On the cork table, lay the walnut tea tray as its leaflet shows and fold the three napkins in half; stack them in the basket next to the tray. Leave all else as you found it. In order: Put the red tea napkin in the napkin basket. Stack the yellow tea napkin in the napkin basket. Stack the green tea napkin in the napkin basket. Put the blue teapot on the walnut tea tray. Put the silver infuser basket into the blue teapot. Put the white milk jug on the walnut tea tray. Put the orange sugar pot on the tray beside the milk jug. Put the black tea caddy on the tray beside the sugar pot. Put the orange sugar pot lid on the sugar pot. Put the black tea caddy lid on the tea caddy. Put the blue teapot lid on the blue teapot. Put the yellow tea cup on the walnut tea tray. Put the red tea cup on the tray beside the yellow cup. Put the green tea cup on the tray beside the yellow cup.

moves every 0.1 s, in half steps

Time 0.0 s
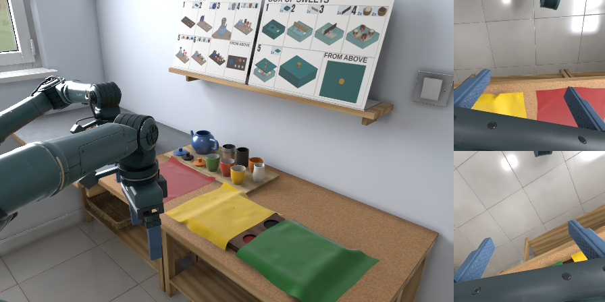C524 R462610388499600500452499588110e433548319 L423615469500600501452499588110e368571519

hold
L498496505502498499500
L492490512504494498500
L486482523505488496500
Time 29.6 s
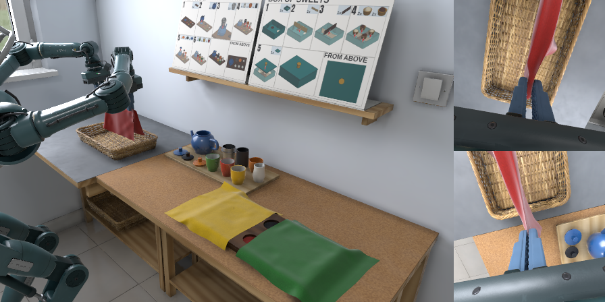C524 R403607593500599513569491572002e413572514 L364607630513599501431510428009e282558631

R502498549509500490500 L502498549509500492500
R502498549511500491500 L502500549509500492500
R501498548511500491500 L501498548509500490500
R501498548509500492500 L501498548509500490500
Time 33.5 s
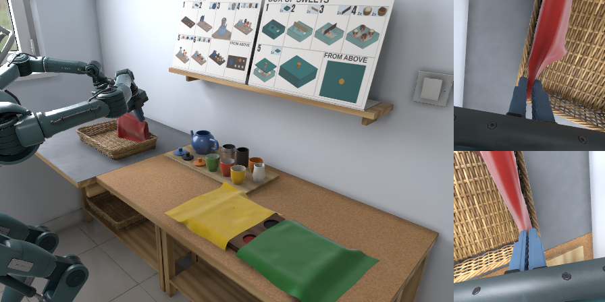C524 R406629623517593531565466568002e407582531 L366629660530594519435534432009e276571638

R487518484499502498500 L487516486
R483516481 L484514483
R483514481500500500500 L481512482e485492500
R481512482 L481512482
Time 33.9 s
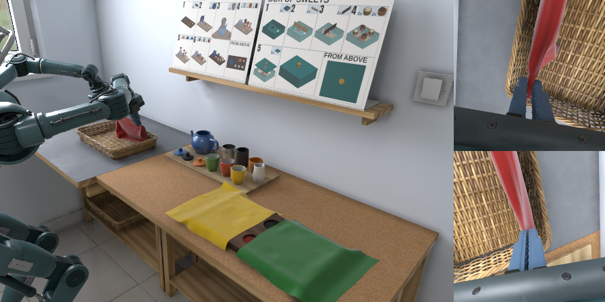C524 R402633619518593531565465568002e409583528 L363633656530594519435534432009e273570639

R483512481 L481512482
R481512482 L481514482
R484512483 L484512483
R487512486 L486510487
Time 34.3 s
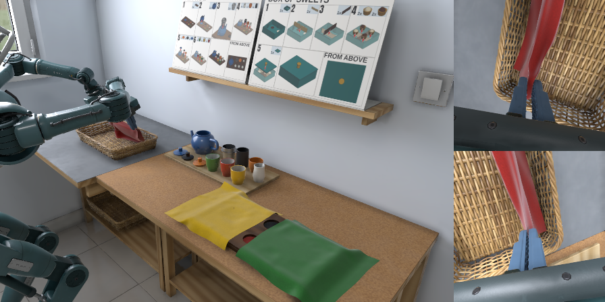C524 R398636615518593531565465568002e410584525 L359636652530594519435534432009e269570639

R489508490 L489508490
R492506492 L492506492
hold
hold
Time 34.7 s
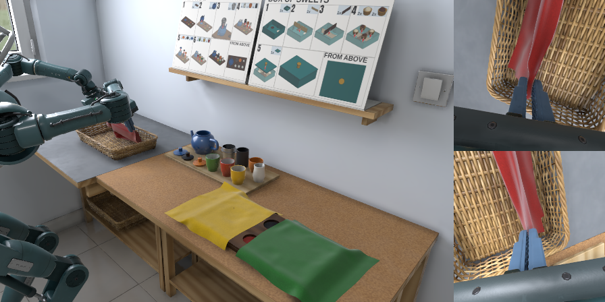C524 R397637613517593531565465568002e411584524 L357637650530594518435534432009e267571640

R500500500
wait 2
R497502499 L497502499
R494504496 L494504496
R492508492 L491508493
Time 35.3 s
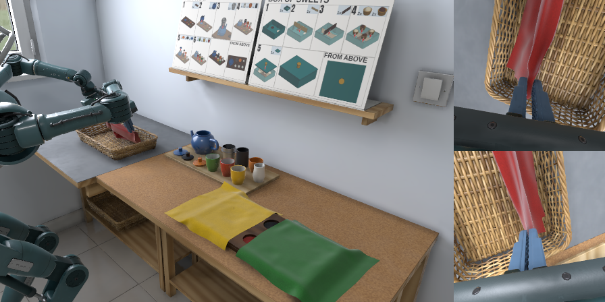C524 R396638612517593531565465568002e411584524 L357638650530594518435534432009e267571640

R492510491 L490510491
R489512490 L487512490
R486512489 L486514489
R484514489e501496497 L486514489
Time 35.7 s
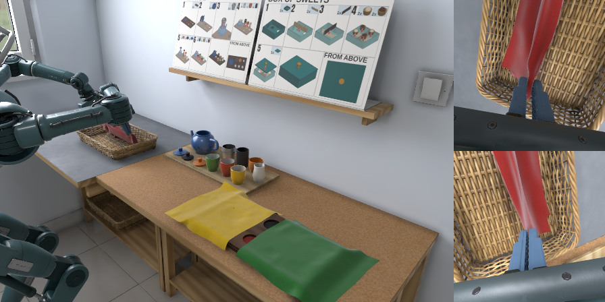C524 R393641610517593531565465568002e412585523 L354640647530594518435534432009e265571640

R484514487 L484514489501498502500
R486514487 L484514489
R486514489 L486514489
R486514489 L486516489
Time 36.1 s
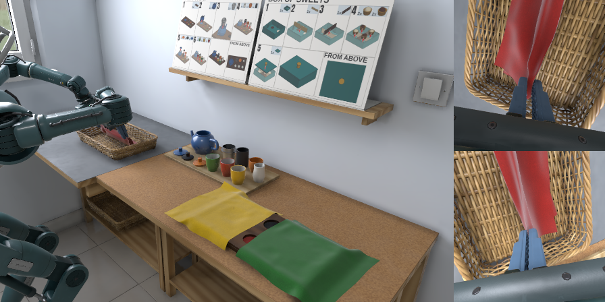C524 R390644607517593531565465568002e412585522 L351643645529594519435534432009e263572640

R488516488 L486516489
R488518488 L489518490
R489518490 L489518490
R491518489 L489518490
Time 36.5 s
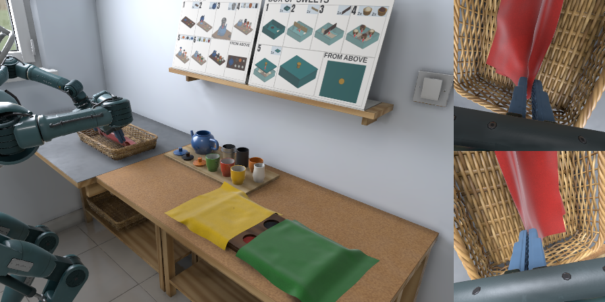C524 R387648605517593531565465568002e413587521 L348647642529594519435534432009e261573641

R491518489 L489518490
R489518490 L489518490
R490518491 L489518490
R492516491 L490516491
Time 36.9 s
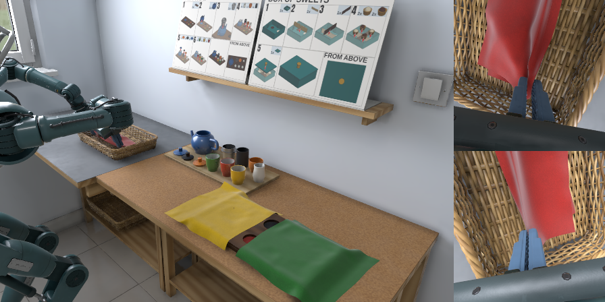C524 R385652602517593531565466568002e413589521 L346651640529594519435534432009e260575641

R492514491 L492514492502500499500
R495510493 L493510494
R496506495 L496508495
hold
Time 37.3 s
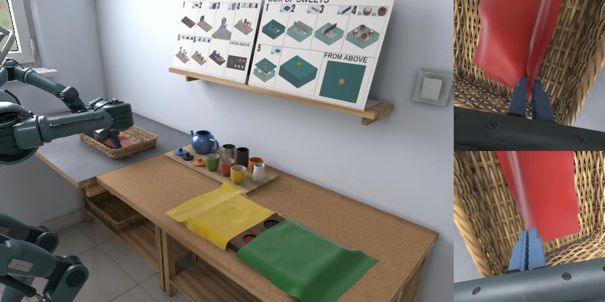C524 R384653601517593531565465568002e414590521 L344654638530594519435535432009e259576641

R500502500
hold
hold
R499500498500500500510 L498498501500500500510
R499500498500500500511 L497498499500500500508
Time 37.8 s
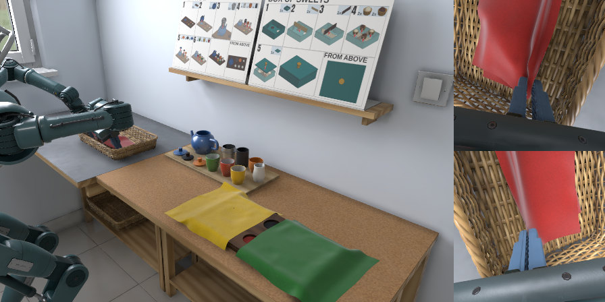C524 R384654601517594531565466568002e414590521 L344653638530594519435535432013e259576641

R499498498
R497498497500500500511 L497500499500500500508e499492498
R496498495 L497498497
R496498495500500500508 L496498495498500501509
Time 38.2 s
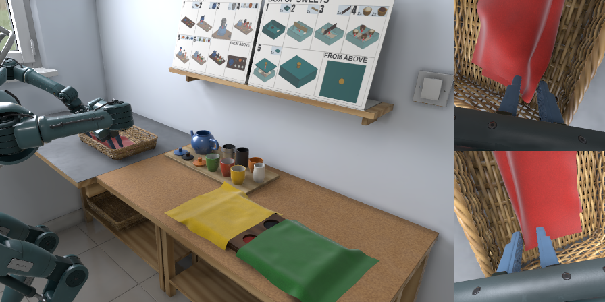C524 R383653600517594531565466568022e414590520 L344653638530594519435535432025e259575641

R497498497 L496498495
R497498497497500499503 L497498497500500500503
hold
L499498498
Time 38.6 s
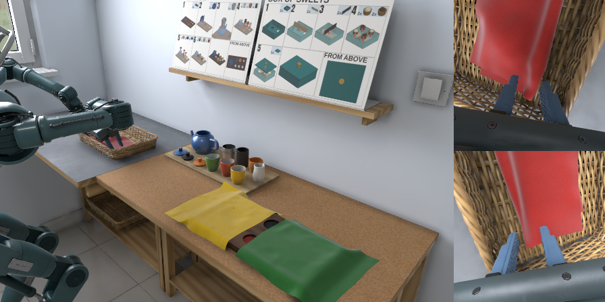C524 R382653600518594530565466568033e413589521 L343653637529594519435534432033e258575641

hold
hold
hold
R497492497 L497496497
R492486492503498501506 L493488494499500498505
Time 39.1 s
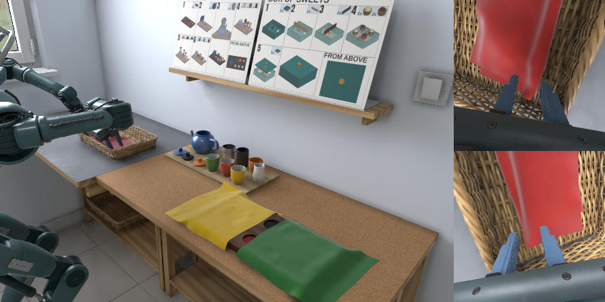C524 R382652599518594530565466568033e413589521 L343652637529594519435534432033e258575641

R491478489 L490478491
R491472489500500500508 L489472490500500500506
R492464492500500500500 L492464491
R494456496 L494458496500500500503
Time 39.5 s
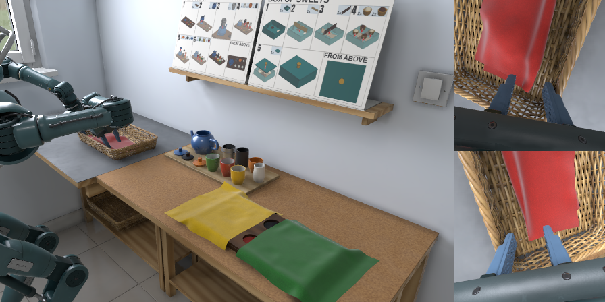C524 R380646597517593531564466568041e414586519 L341646635530593519436534432041e254573640

R497452497 L497454499
R499454498500500500505 L500454500
R503454503 L503452503
R508454508 L507454506498500501504e499478492
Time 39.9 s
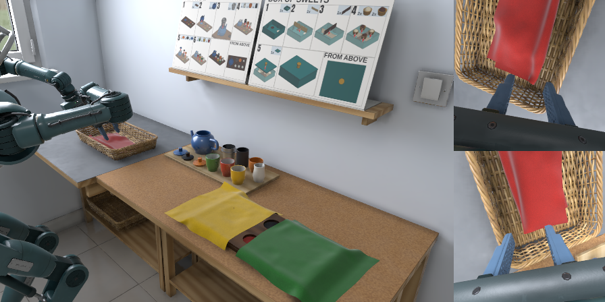C524 R380636597517593532564465568046e414581518 L341636635530593519436535432044e252570639

R508454509 L510454509
R508454509500500500504 L508456509500502500503
R508454509 L509456511
R511454510e494474501 L509456511
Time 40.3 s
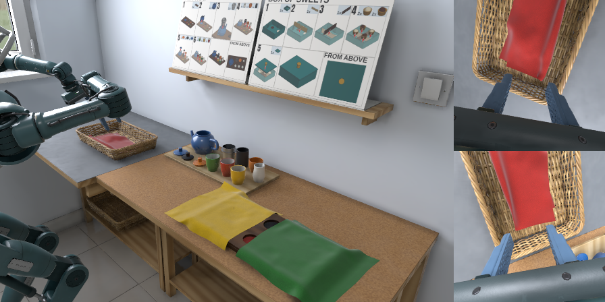C524 R382625599517593531564465568050e413577518 L343626637530594518435534432051e252566637

R511454510 L511454510
R510456509500500500504 L511456510501500502504
R508460509 L510460509
R508466509 L508466508500500500500
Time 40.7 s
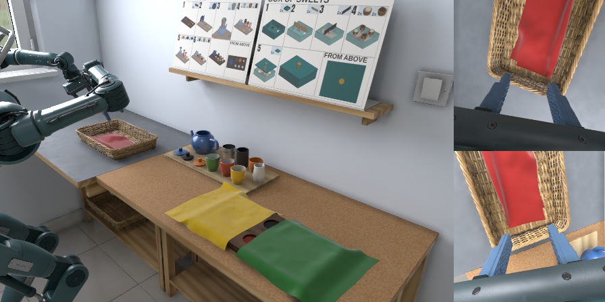C524 R384616602517593531564465568054e411572518 L345616639530594518435534432055e254562636

R505474507 L505474507
R503482503 L503482503
R503492501 L503492501
hold
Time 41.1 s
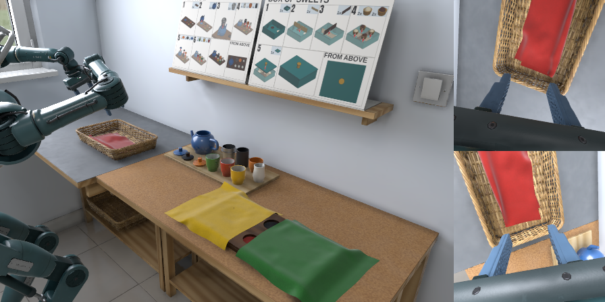C524 R385611603517593531564465568054e410570519 L346612640530594518435534432055e255561636

hold
hold
R499508498499500503500 L498508501
R499518498497500503497 L497516499499500503497
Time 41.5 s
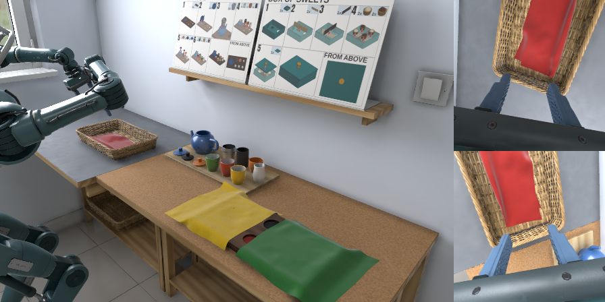C524 R385613602516594531565466568054e411571519 L346613640530594518435534432055e255562636

R499528498495500504500 L498528496495500504500
R497536497493500505497 L498538496493500505497
R496544495493500505500 L497544497494500507500e508508503
R495550493492502508500 L496548495494500507500e511510504
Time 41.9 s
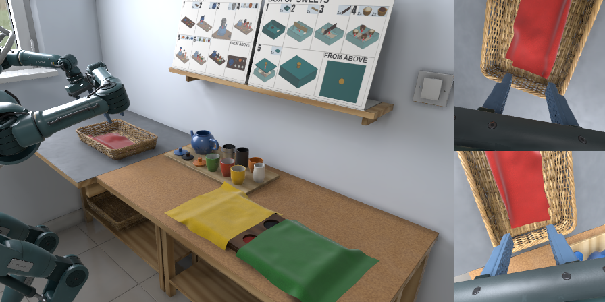C524 R384621602513596526566472570051e411574520 L345621640525596514434528431050e256564637

R495552493492502508500 L497550493492500508500e511514506
R496552495492500508496 L496552495492500508496e512516508
R496552495492500508500 L496552495492498508500e512516508
R496552495492500508500 L496552495493498505500e511516506
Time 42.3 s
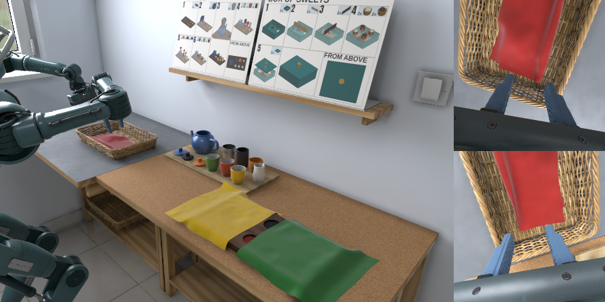C524 R383633600507598520568481571047e412580521 L344633638520598508433520429046e259567639

R496550495495500504500 L498550496495500504500
R497550497 L499550498
R499552498498500501500 L500550500
R500550500 L500550500
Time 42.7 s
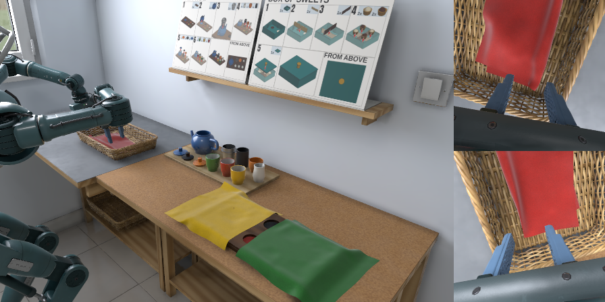C524 R383643600505598518568483571047e413586521 L344643638518598507432518429046e261571640

R500546500 L500546500
R500538500 L500538500
R500528500 L500528500
R500520500 L500520500
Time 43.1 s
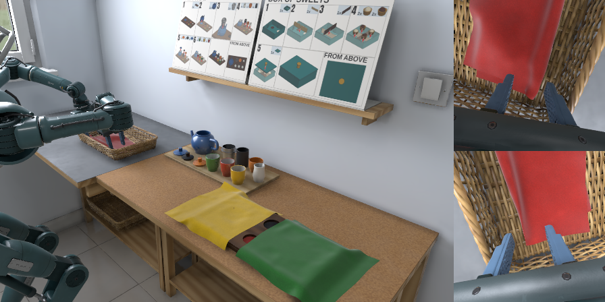C524 R383651600505598518568483571047e413590522 L344651638519598507432518429046e263575641

R500510500
hold
R500500500 L500500500
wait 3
R500502500 L500502500
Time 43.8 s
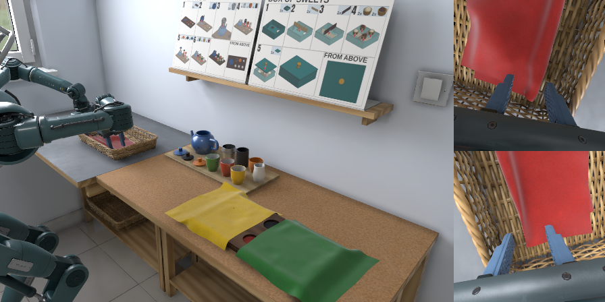C524 R383653600505598518568483571047e413591522 L344653638519598507432518429046e263575641

R501504502 L500504500
R501506502 L500506500498500501500
R500508500 L500506500
R500508500 L500508500
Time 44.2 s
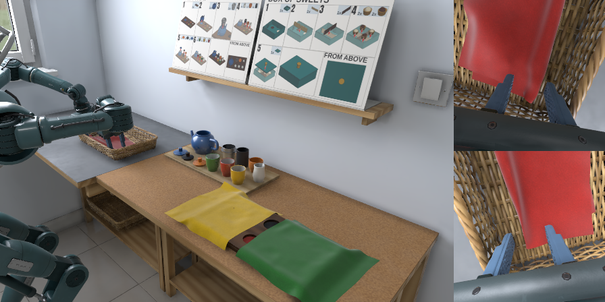C524 R383654600505598518568483571047e413592522 L344654638518598506432517428046e263576641

R500508500 L500508500
R500508500 L500508500
R500508500 L500508500
R500508500 L500508500
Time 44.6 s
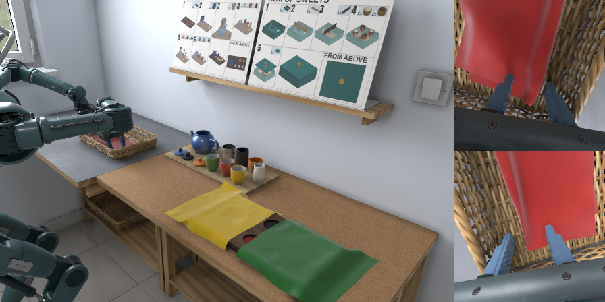C524 R383656600505598518568483571047e413593522 L344656638518598506432517428046e263577641

R500508500 L500508500
R500508500 L500508500
R500500500 L500500500
hold
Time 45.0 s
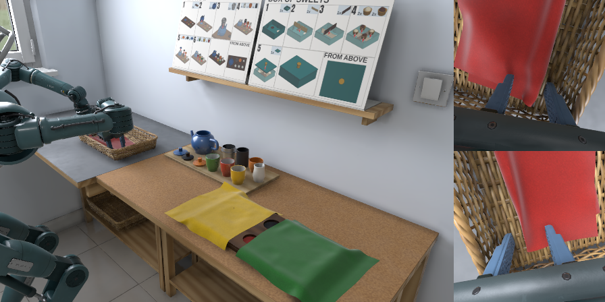C524 R383657600505598518568483571047e413593522 L344656638518598506432517428046e264577642

hold
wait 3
L500500500500500500494
R502500499497500503500 L500500500500500500488
R501500497492500508500
